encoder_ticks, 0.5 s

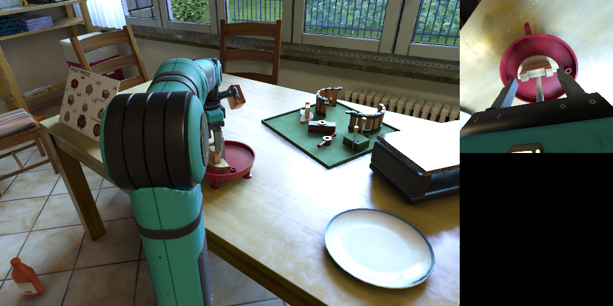R joints -55 -1 106 0 75 64, 396 470 914, 0 0 -100, 17 99 0, 80. Camera -28 -317 1431, 44 72 -54, 83 -56 -6
1427,2034,3254,2046,2901,2780,80

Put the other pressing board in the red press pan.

1496,2099,3121,2046,2949,2593,80
